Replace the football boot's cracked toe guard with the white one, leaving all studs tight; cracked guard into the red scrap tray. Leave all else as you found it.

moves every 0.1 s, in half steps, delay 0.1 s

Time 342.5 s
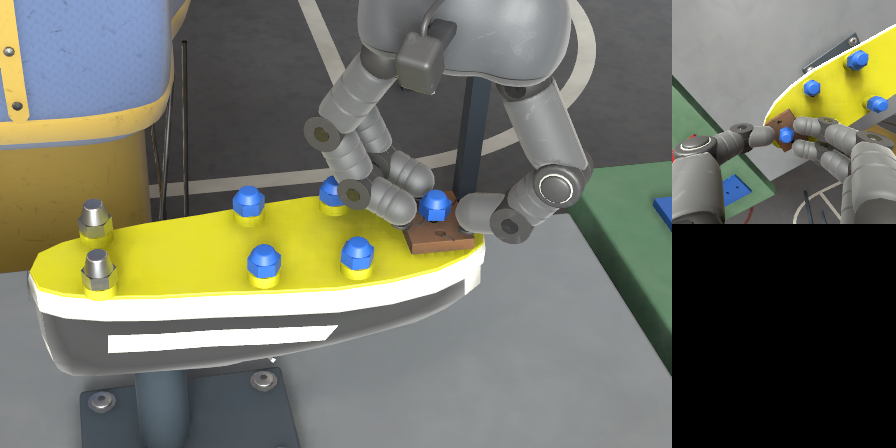C538 R521597381500600500410500543020t500478659i515520660m485521660e417463397

R500496503500506500500t500505500i500496500m500496500
Rt500506500i500495500
R499498502500502500500m500496500
Rt500503500i500495500m500496500
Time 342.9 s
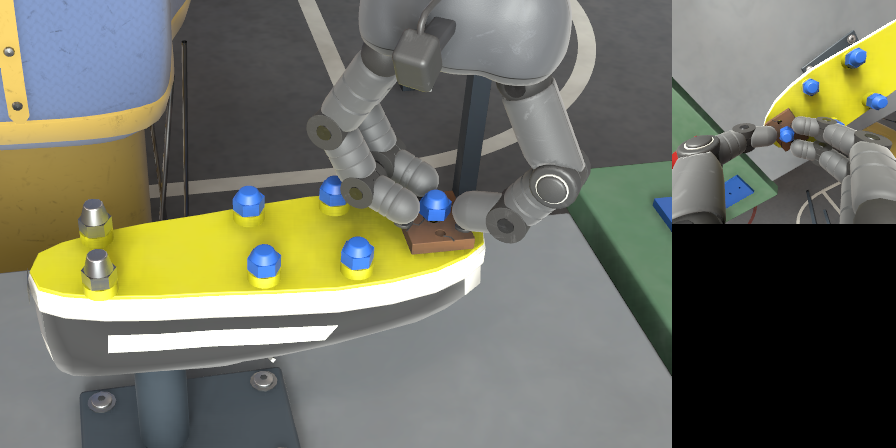C538 R521597381500600500411500546012t500482659i515517660m485518660e416463396

Rt500503500i500495500m500496500
R500498503t500503500i500495500m500496500
Rt500498500i500495500m500496500
Ri500501500m500495500
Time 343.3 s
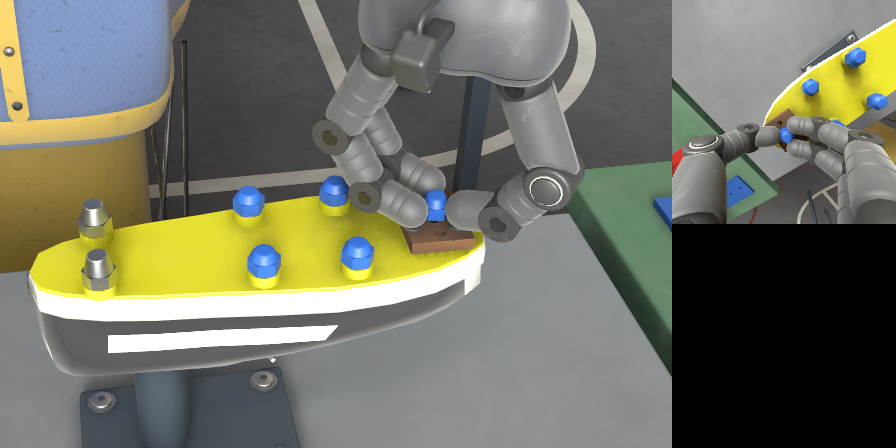C538 R521597381500600500411500546006t500484659i515511660m485513660e416464396

Ri500501500m500495500
R500498503500496500500m500495500
Rt500502499i500498499m500500499
R502498501499496502500t500503499m500500499
Rt500501499i500500499m500502499
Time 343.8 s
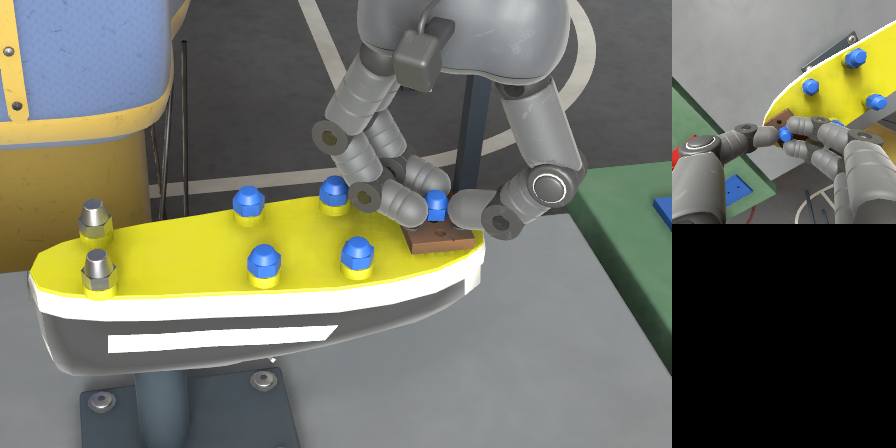C538 R521597381500600500410500544006t500483659i515512660m485510661e416463397

R500498503500498500500t500497500i500505500m500506500
R499498502t500494500i500508500m500509500
Ri500508500m500508500
Ri500505500
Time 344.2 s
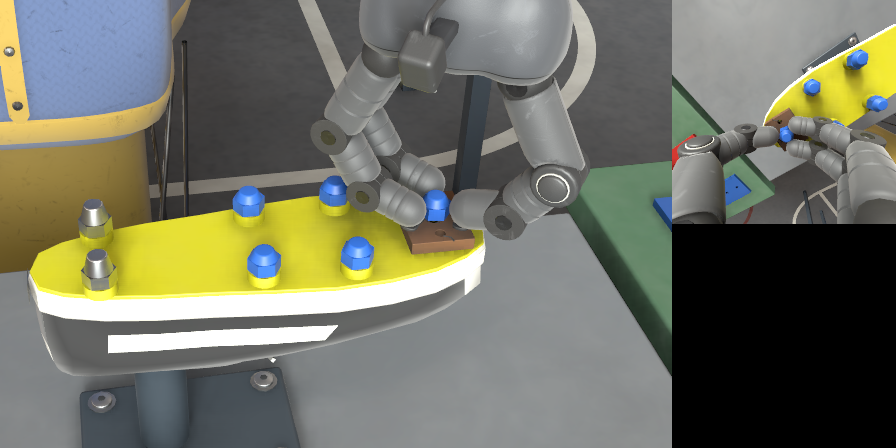C538 R521597381500600500410500543013t500481658i515516660m485516660e417463397

hold
hold
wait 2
R500498503500504500500
R500498503500508500500t500505500i500496500m500496500
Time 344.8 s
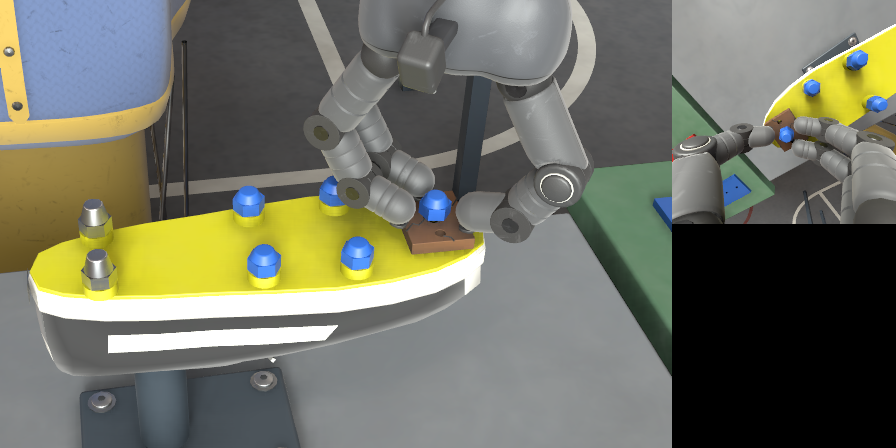C538 R521597381500600500410500543021t500478658i515521660m485521660e417463397

Rt500506500i500495500m500495500
R499498502i500495500m500495500
Rt500503500i500495500m500495500
Rt500503500i500495500m500495500
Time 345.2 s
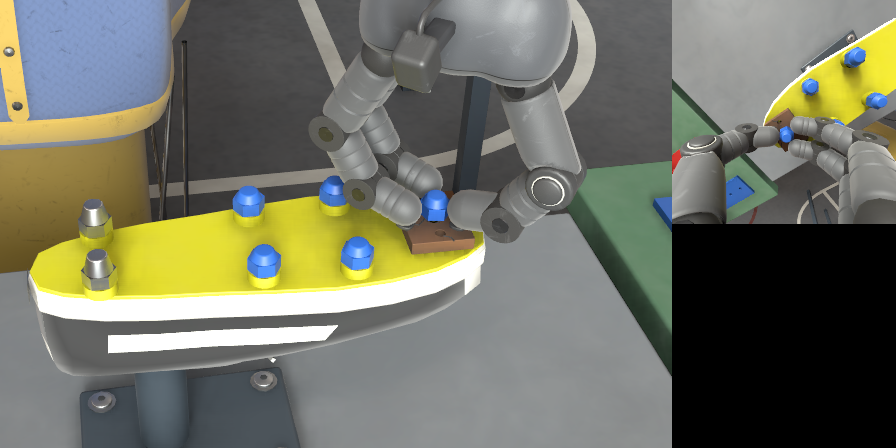C538 R521597381500600500411500546010t500483658i515515660m485515660e417464396

Rt500499500i500495500m500495500
Rt500498500i500495500m500495500
Ri500500499m500495500
Rt500501500i500499499m500499499
R502498501500496500500t500503499i500498499m500499499
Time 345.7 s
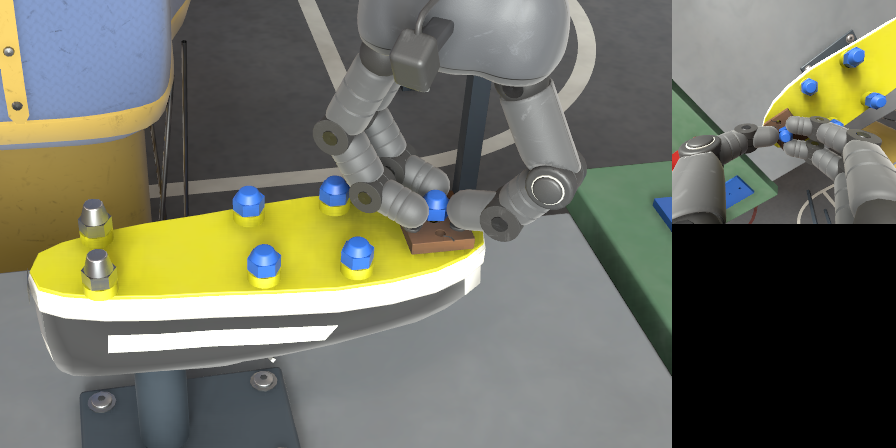C538 R520597381500600500411500546006t500482658i515512660m485510661e416464396

Rt500505498i500496499m500498498
R502498501500496500500t500502499i500498499m500498499
Rt500499500i500500499m500499500
Rt500498500i500501500m500501500
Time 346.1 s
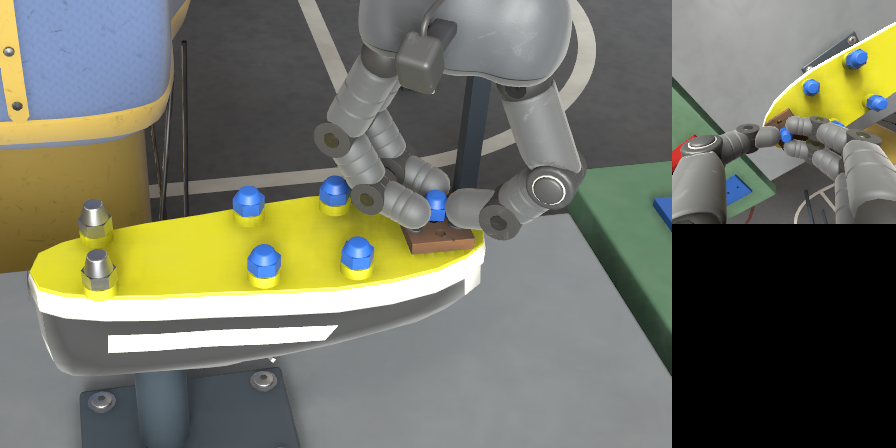C538 R521597381500600500410500544004t500484658i515511660m485511660e417464397

Rt500496500i500503500m500502500
Rt500495500i500504500m500504500
Rt500495500i500505500m500505500
Ri500508500m500509500
Ri500505500
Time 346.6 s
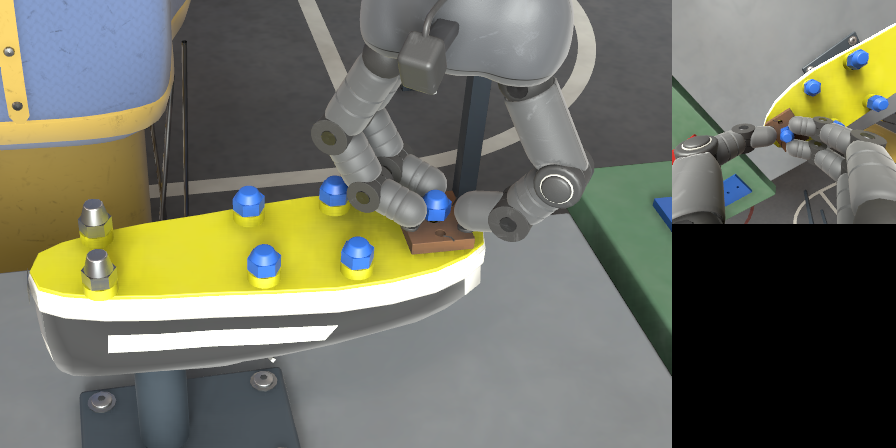C538 R521597381500600500410500544015t500478658i515516660m485516661e417464397

Rm500504499
Rt500500501m500501500
hold
hold
R498498503500502500500
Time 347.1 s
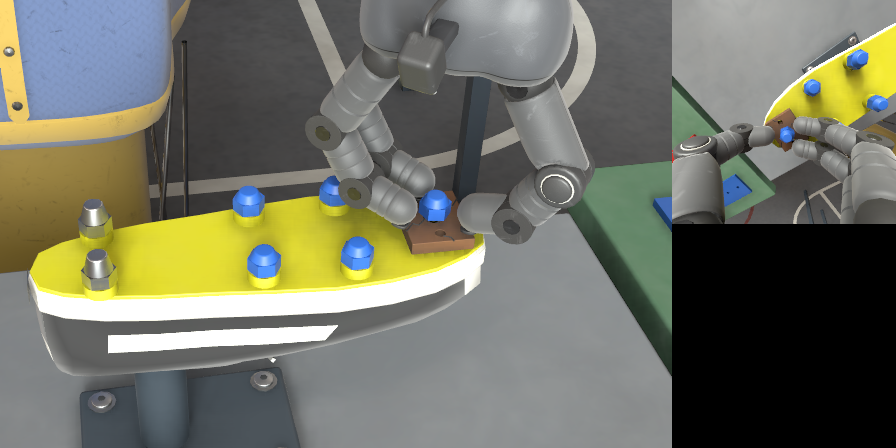C538 R521597381500600500410500544021t500478659i515520660m485521660e417464397

R498498503500504500500t500505500i500496500m500495500
Rt500506500i500495500
R499498502i500495500m500495500
Rt500504500i500495500m500495500
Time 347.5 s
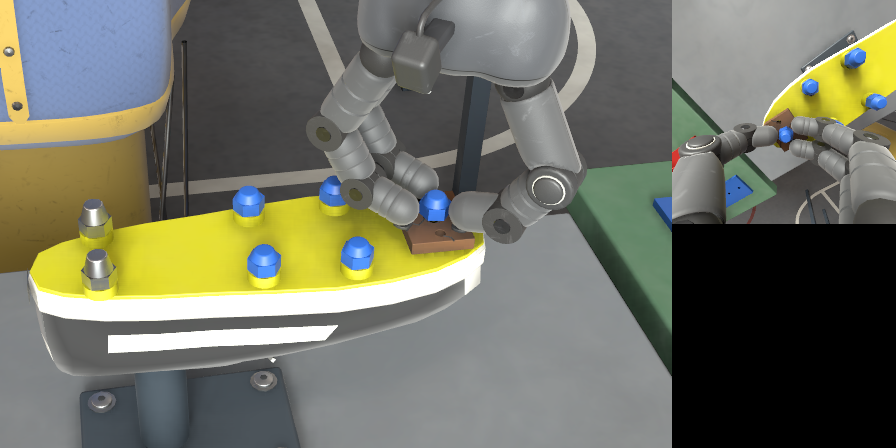C538 R520597381500600500411500545013t500482659i515517660m485517660e416464396

Rt500503500i500495500m500495500
Rt500498499i500495500m500495499
Ri500495500m500494499
Ri500499500
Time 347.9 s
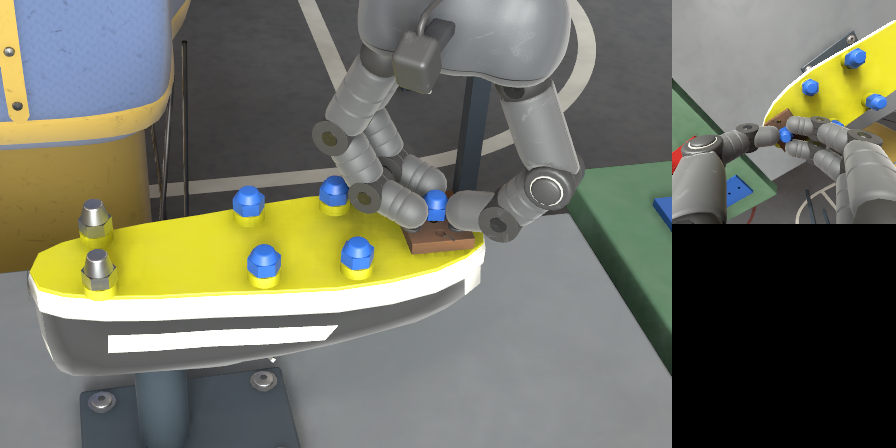C538 R520597381500600500411500545007t500483659i515512660m485512660e416464396

Rt500501500m500499500
R502498501498498499500t500503499i500499499m500499499
Rt500505498i500497498m500498498
R500498503500496500500m500498498
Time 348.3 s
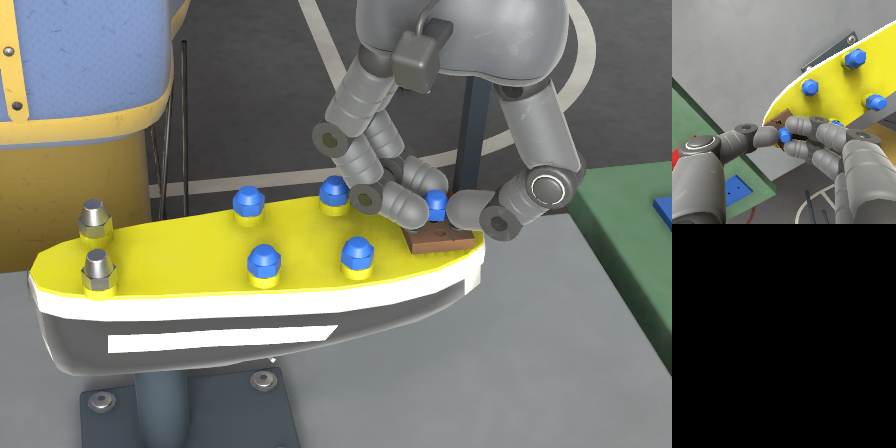C538 R520597381500600500410500544006t500483658i515511660m485511660e416464396

Rt500501499i500501499m500501499
Rt500497500i500506500m500506500
Rt500494501i500510501m500509501
R499496502i500509501m500509501
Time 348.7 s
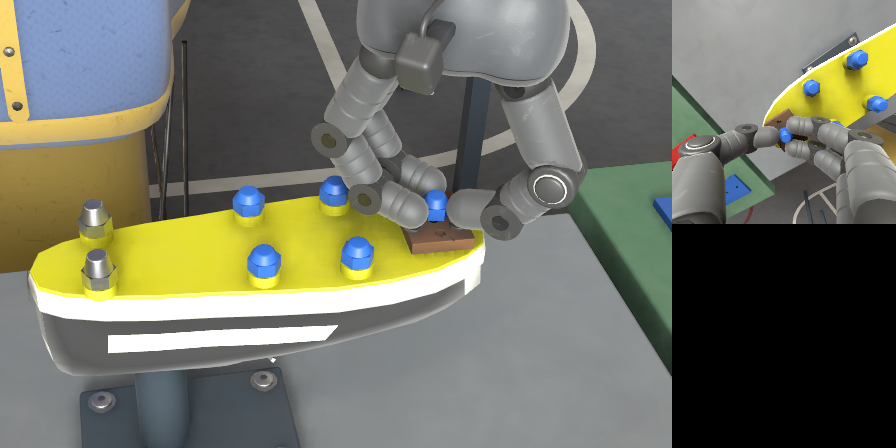C538 R520597381500600500410500543009t500482658i515514659m485514660e416463396

Rm500505500
Ri500502500
hold
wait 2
R500498503500504500500
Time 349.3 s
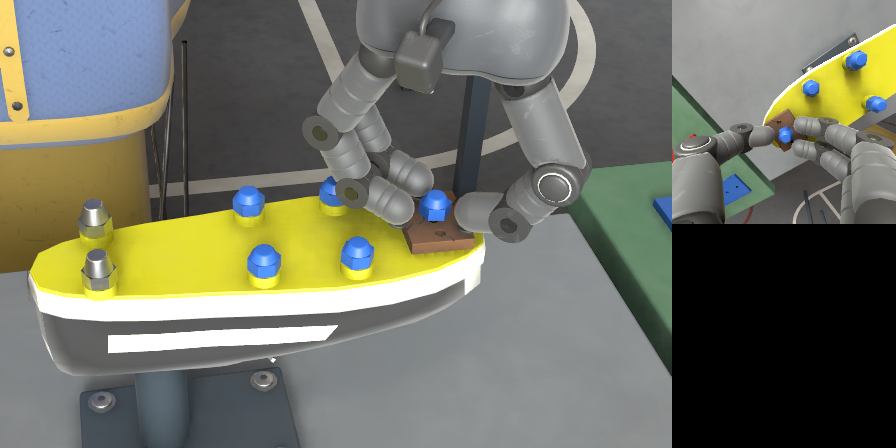C538 R520597381500600500410500543020t500478659i515521660m485520660e416463397

R502500501500506500500t500505500i500495500m500496500
R502500501499506502500t500506500m500495500
Ri500495500
Rt500504500i500495500m500495500
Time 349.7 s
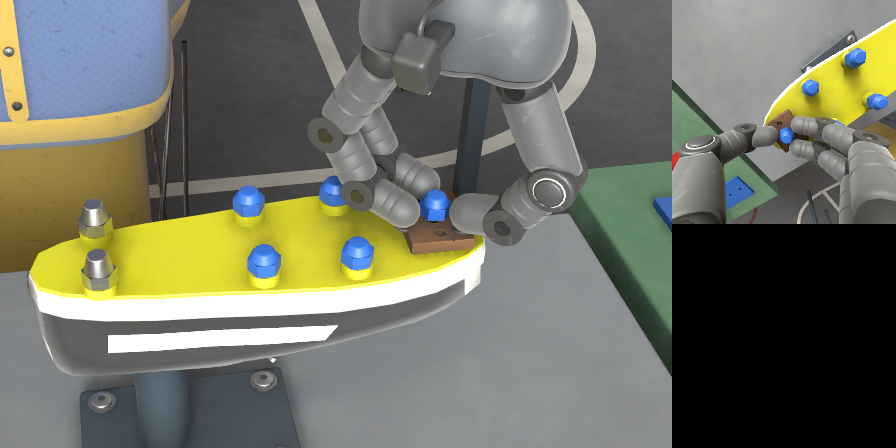C538 R521597380500600500411500547012t500482659i515517660m485517660e417464396

Rt500503500i500495500m500495500
Rt500503500i500495500m500495500
Rt500498500i500494500m500495500
Ri500500499m500495500
R499498502500498500500t500501499i500499499m500499499
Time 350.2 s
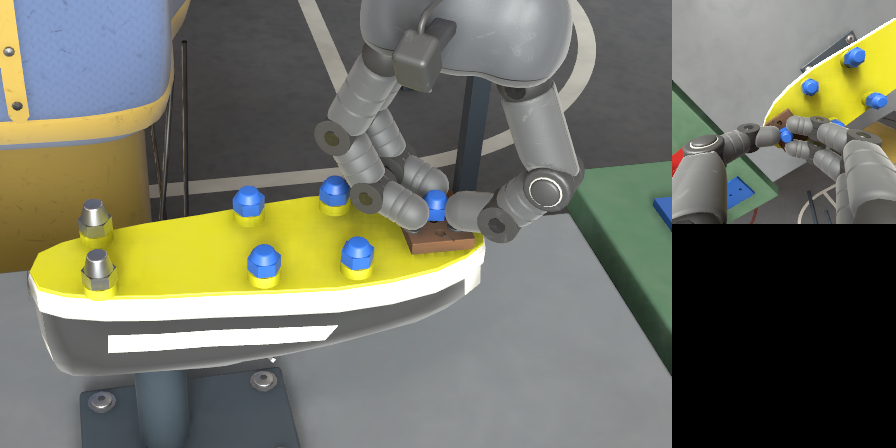C538 R521597381500600500411500547005t500484659i515511661m485512661e417464397

R502498501500496500500t500504498i500498498m500499498
R502498501500496500500t500506497i500496498m500498498
R500498503500496500500t500503499i500497499m500498499
Rt500499500i500499500m500499500
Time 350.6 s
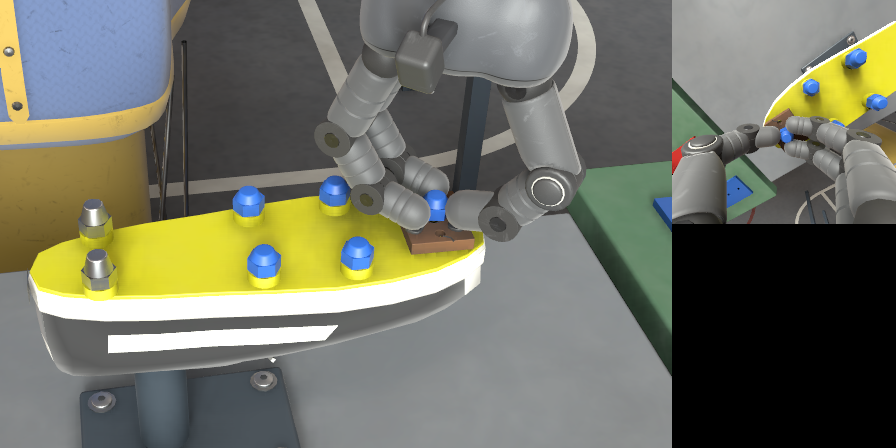C538 R521597381500600500411500545004t500485658i515511660m485512660e417464397

R499498502500498500500t500498500i500501500m500501500
Rt500496500i500503500m500502500
Rt500496500i500504500m500504500
Rt500495500i500505500m500505500
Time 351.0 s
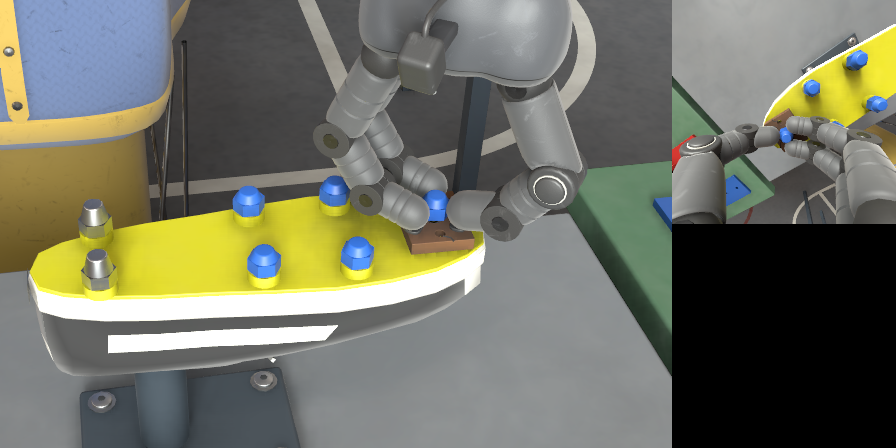C538 R521597381500600500410500543007t500483658i515512660m485512660e417464397

Rt500496500i500508500m500509500
Rt500498500i500506500m500507500
Rm500504500
hold
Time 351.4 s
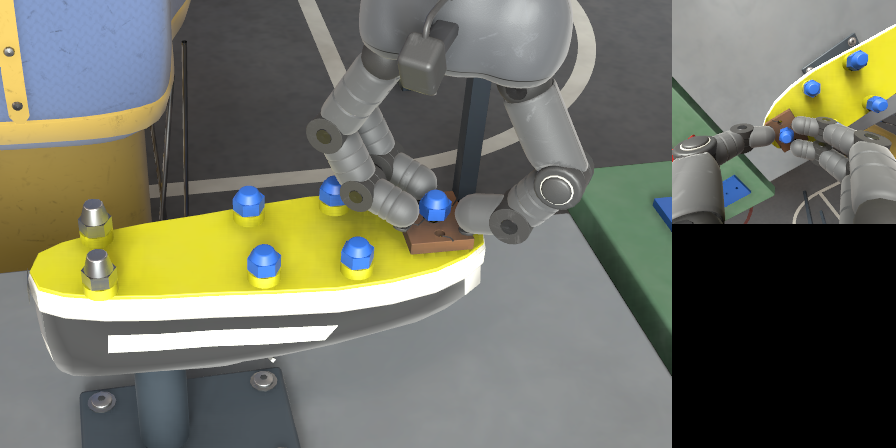C538 R521597381500600500410500543020t500478658i515519660m485520660e417464397

Rm500499500
hold
R500496503500502500500
R500496503500506500500t500505500i500495500m500496500
Rm500495500
Ri500495500m500495500
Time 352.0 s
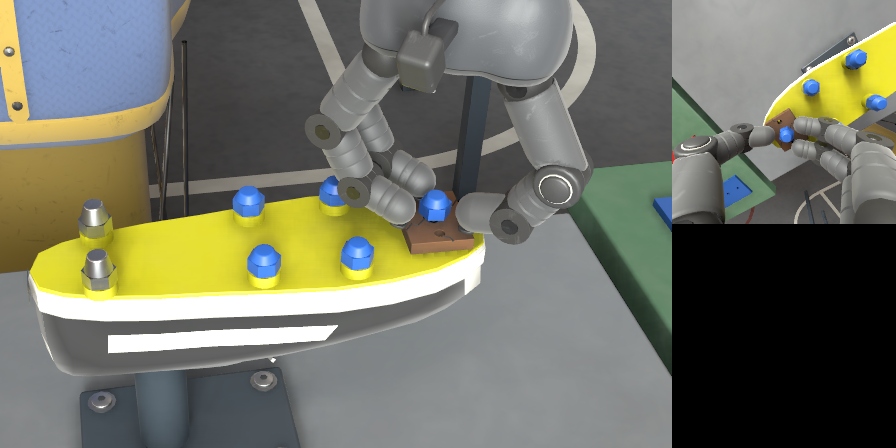C538 R521597381500600500411500546016t500480659i515519660m485519660e417464396

Rt500503500i500495500m500495500
Rt500503500i500495500m500495500
Rt500503500i500495500m500495500
Rt500501500i500494500m500495500
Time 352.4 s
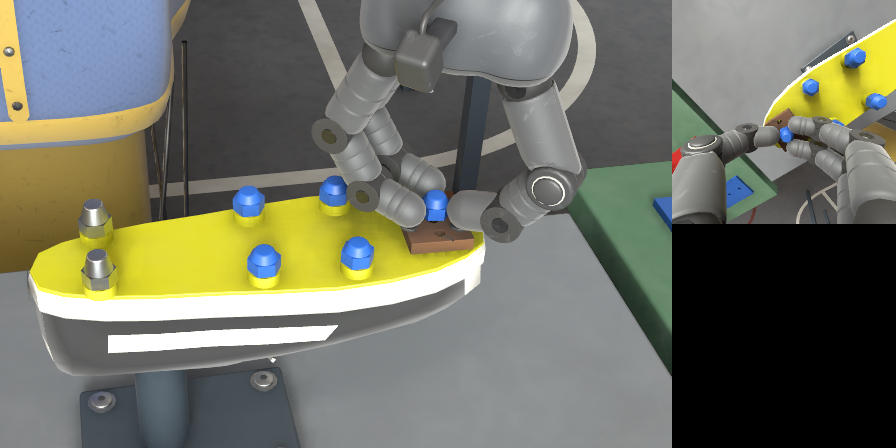C538 R521597381500600500411500546008t500484659i515513660m485514660e417464396

Rt500499500i500500499m500494500
Rt500501499i500499499m500499499
R502500501498498499500t500503498i500498498m500498498
R502500501498496499500t500505497i500496498m500498497
R499498502500496500500t500502499i500498499m500498499
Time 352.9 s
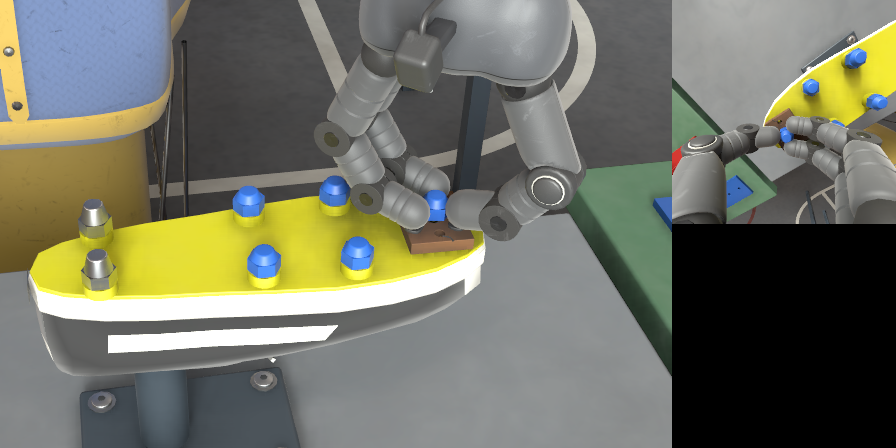C538 R521597381500600500411500545004t500485658i515511660m485511660e417464397

Rt500500501i500499500m500499500
Rt500498501i500501501m500501501
Rt500497500i500503500m500502500
Rt500496500i500504500m500504500
Rt500495500i500505500m500505500
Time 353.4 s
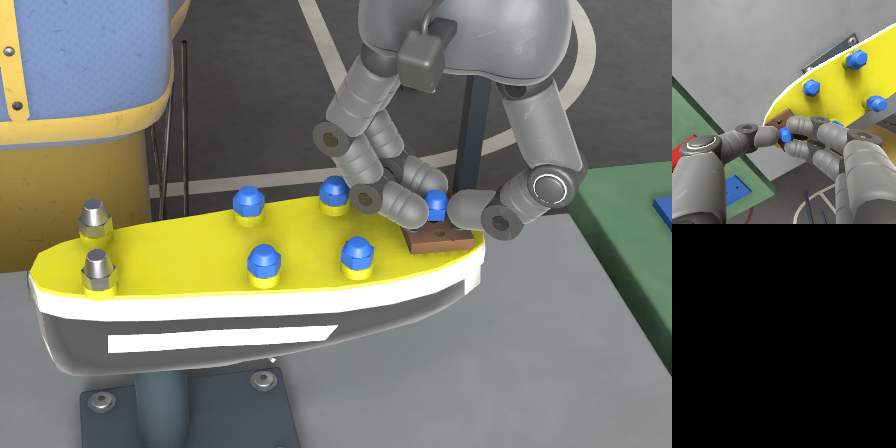C538 R521597381500600500410500544009t500482659i515514660m485513661e417463397

Rt500495500i500508500m500510500
Rt500498500i500506500
Rt500499500m500504500
hold
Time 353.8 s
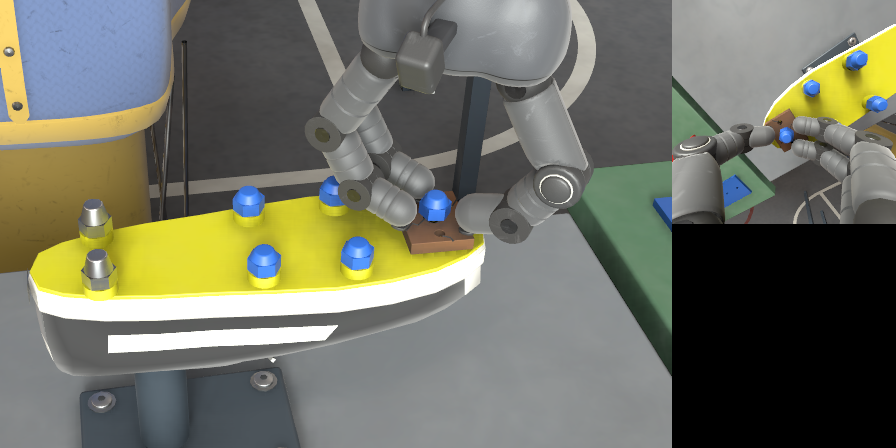C538 R521597381500600500410500544021t500478659i515520661m485521661e417464397

hold
R500498503500502500500
R500498503500504500500t500506500i500495500m500495500
R500498503500504500500i500494500m500494500
Rt500506500
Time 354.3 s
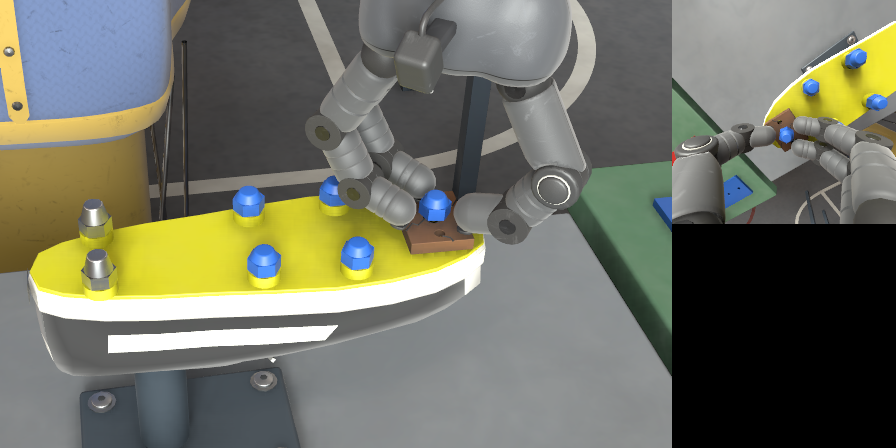C538 R521597381500600500411500545016t500480659i515519661m485519661e417464396

Rt500504500i500494500m500494500
Ri500494500m500494500
Rt500498499i500494499m500494499
Rt500497499i500499499m500494499
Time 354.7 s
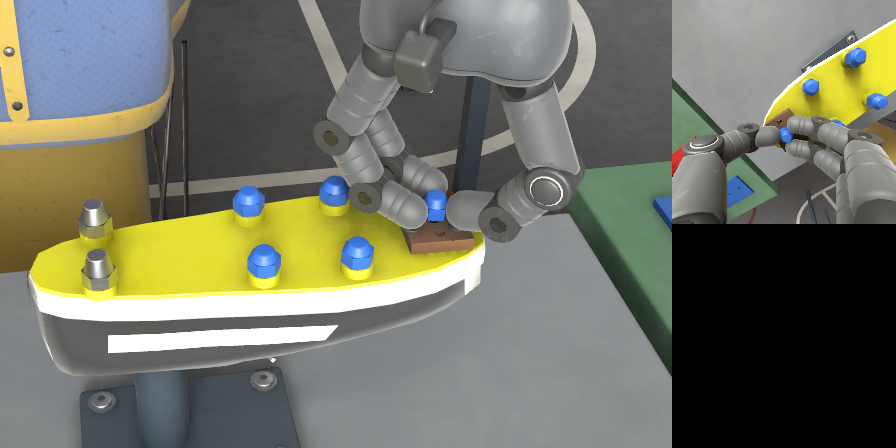C538 R521597381500600500411500546006t500485659i515512661m485512661e417464396

Rt500501499i500499499m500499499
Rt500504498i500497498m500498498
R502498501500498500500t500506498i500496498m500497498
R502498501500496500500t500503499m500497498
R499496502500496500500i500497499m500498499
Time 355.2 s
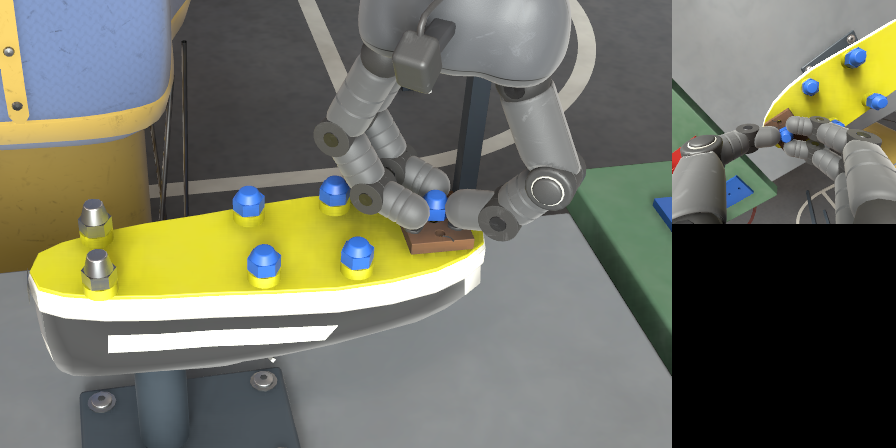C538 R521597381500600500411500545004t500485658i515511660m485511660e417464396

Rt500500499i500499500m500499500
Rt500499500i500501500m500501500
Rt500498500i500503500m500502500
Rt500496500i500504500m500504500
R500498503t500495500i500505500m500505500
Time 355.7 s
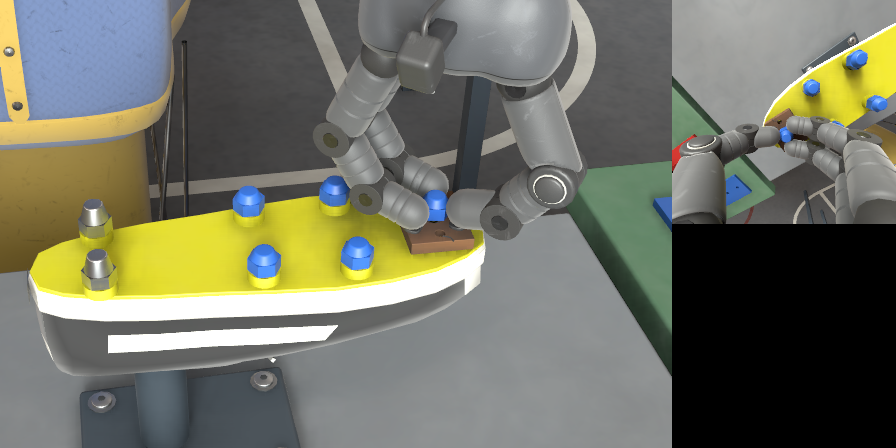C538 R521597381500600500410500544006t500483658i515512661m485512660e417464396

Rt500495500i500507500m500509500
Rt500498500
Rm500504500
hold
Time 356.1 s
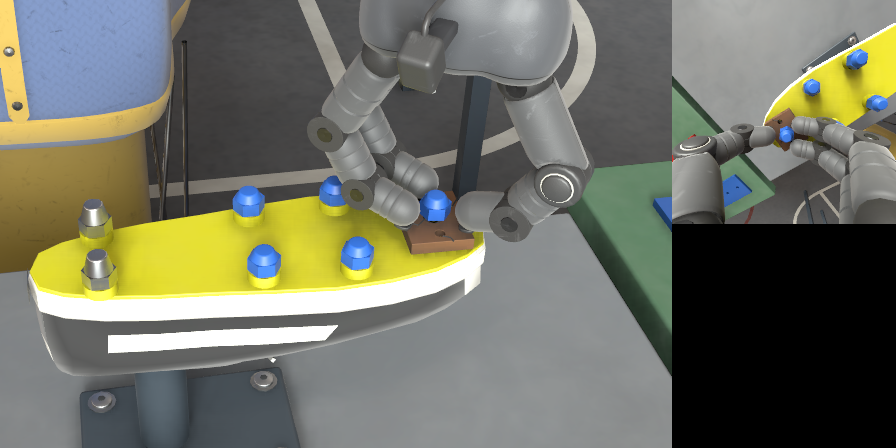C538 R521597381500600500410500544019t500478658i515519660m485520660e417464397

hold
R499498502500502500500
R499498502500504500500t500505501i500495500m500495500
Rt500506501
R500498500500502500500t500505500i500494499m500494499
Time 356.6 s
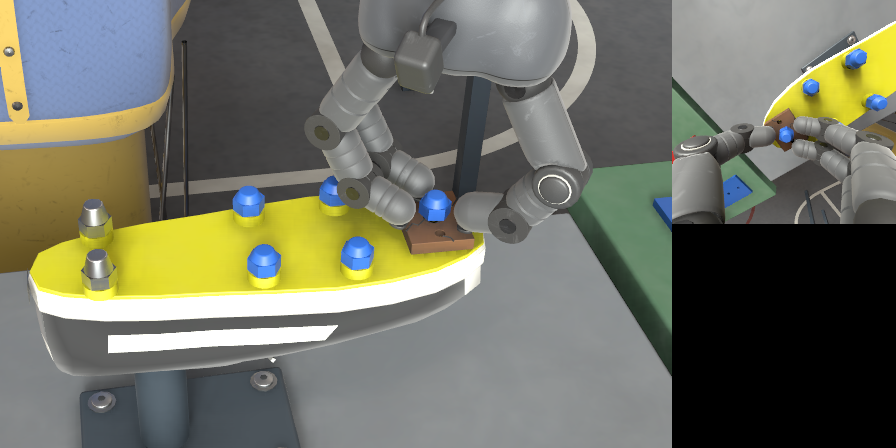C538 R521597381500600500411500545018t500479658i515520661m485520660e417464396

Rt500504500i500494500m500494500
Rt500503500i500495500m500495500
Rt500498500i500495500m500495500
Ri500494499m500494499
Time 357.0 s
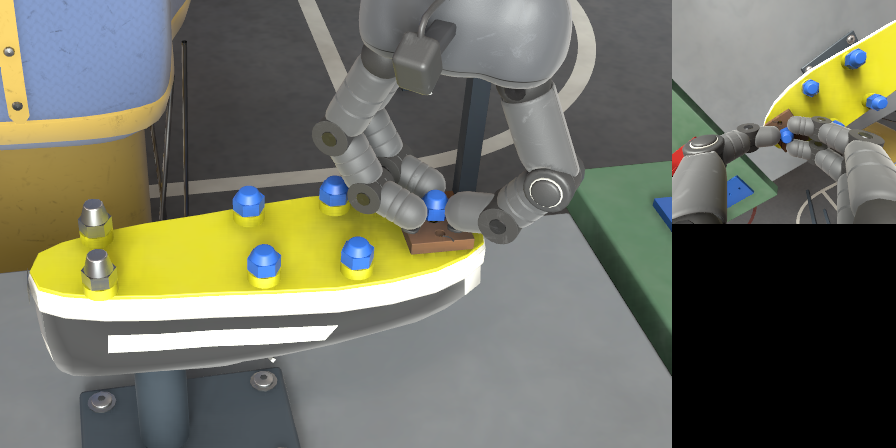C538 R521597380500600500411500546006t500485659i515512661m485514661e417464396

Ri500500499m500494499
Rt500502499i500499499m500498499
R502498501498498499500t500504498i500498498m500498498
R502498501500496500500t500506497i500496498m500497497
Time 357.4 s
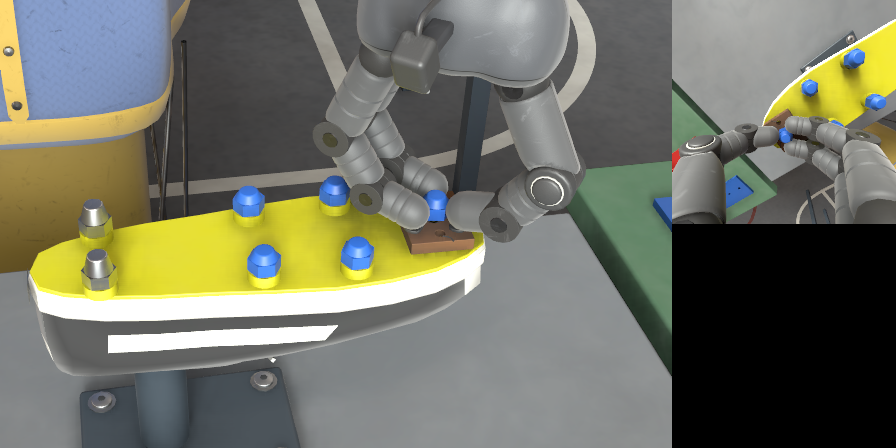C538 R520597381500600500411500546006t500483659i515510660m485512661e416464396

R500498503500496500500t500504498i500497499m500497498
Rt500501500i500499500m500499500
Rt500498501i500502501m500501501
Rt500496500i500503500m500502500
Rt500495500i500504500m500504500
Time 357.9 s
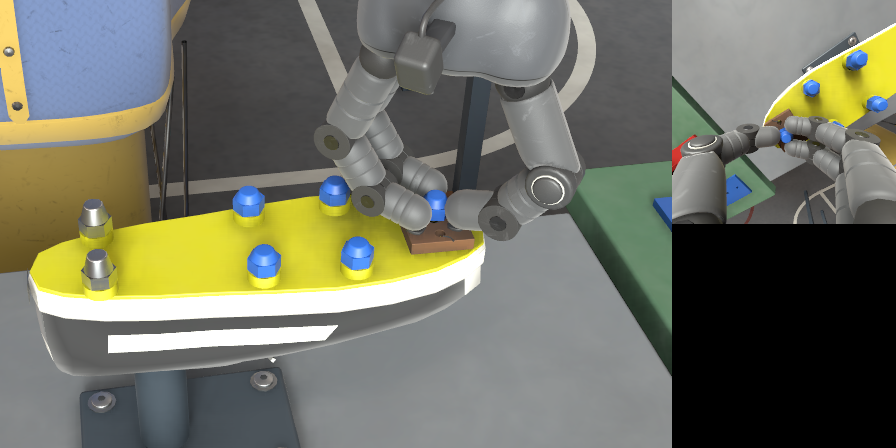C538 R520597381500600500410500544006t500483659i515511660m485512661e416464396

Rt500495500i500505500m500505500
Rt500496500i500510500m500509500
Rt500498500i500507500m500506500
hold
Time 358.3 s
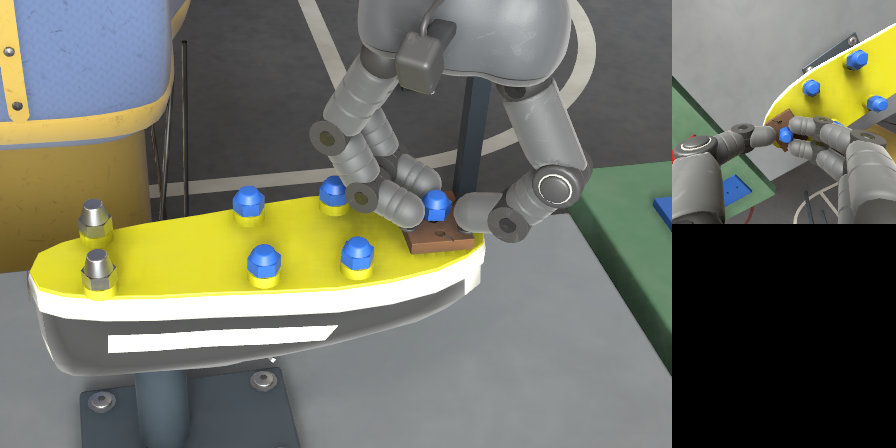C538 R521597381500600500410500544018t500478658i515518660m485519661e416464396

Rm500500499
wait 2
R499498502500502500500
R500498500500504500500t500505500i500496500m500496500
Ri500495500m500495500
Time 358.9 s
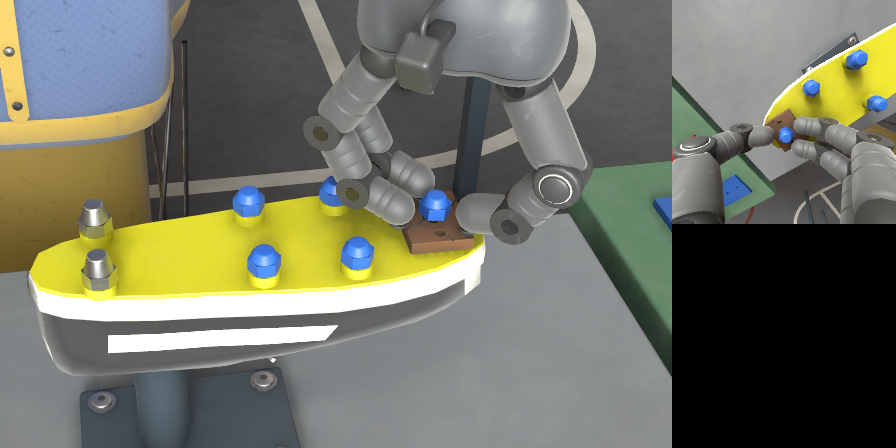C538 R520597381500600500410500544021t500477659i515521660m485520660e416464396

R500498503500502500500t500505500i500495500
Rt500504500i500495500m500495500
Rt500503500i500495500m500495500
Rt500503500i500495500m500495500
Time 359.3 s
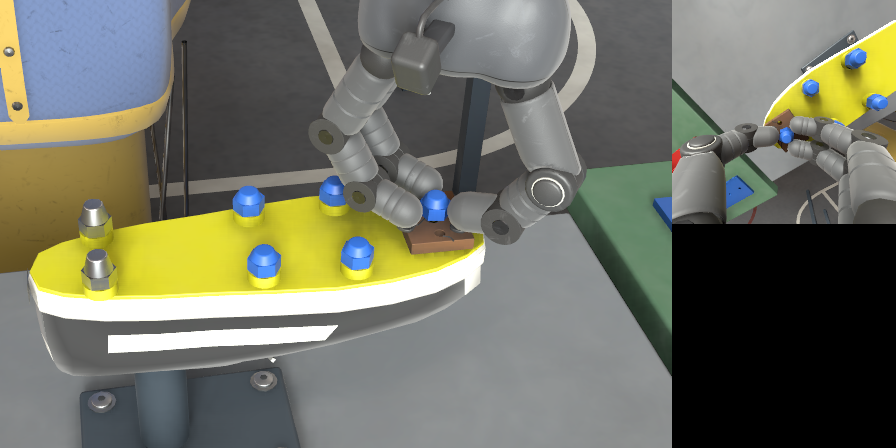C538 R521597380500600500411500546009t500484659i515515660m485514660e416464396

Rt500498500i500495500m500495500
Ri500495500m500495500
R499498502500498500500t500500499i500499499m500497499
Rt500503499i500499499
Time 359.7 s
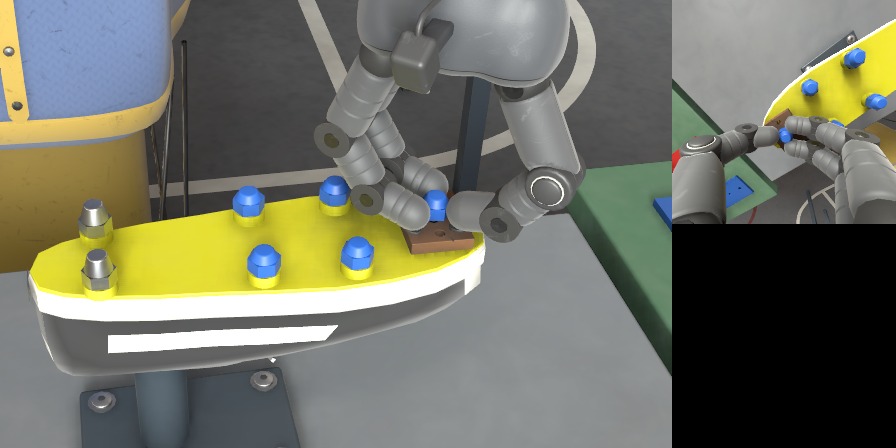C538 R520597381500600500411500546006t500482659i515510661m485511661e416464396

R502498501500496500500t500505498i500498498m500498498
hold
Rt500500499i500499500m500499500
Rt500497500i500501500m500500501
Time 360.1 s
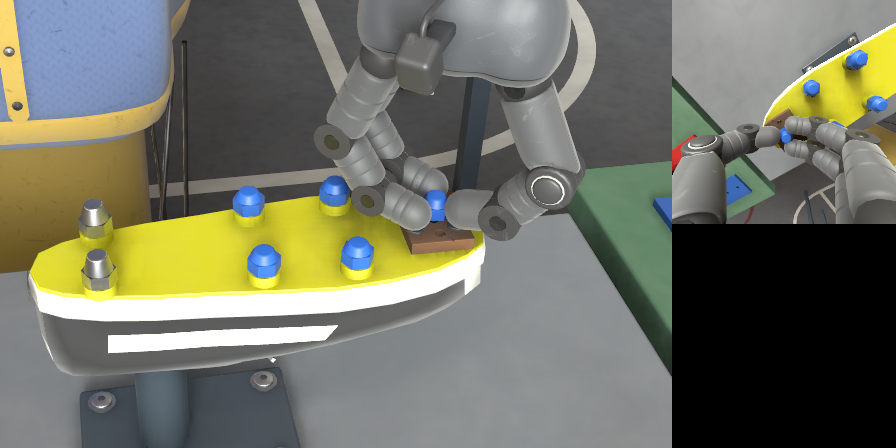C538 R520597381500600500410500544004t500484658i515510660m485512661e416464396

Rt500496500i500502500m500502500
Rt500495500i500504500m500503500
Rt500495500i500505500m500505500
Rt500496500i500510499m500510499
Rt500499500i500507500m500509499
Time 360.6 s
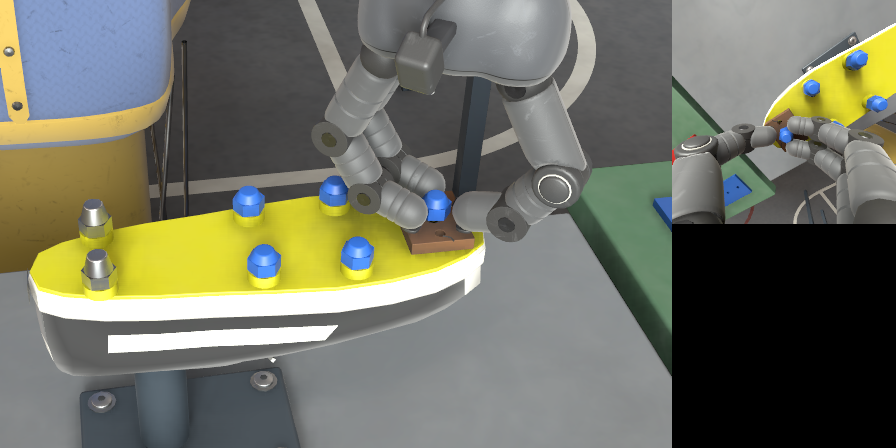C538 R521597381500600500410500544013t500479658i515514660m485514661e416464396

Rm500505499
Rm500501500
Rm500499500
hold
Rm500499500
R500498503500504500500t500504500i500496500m500496500
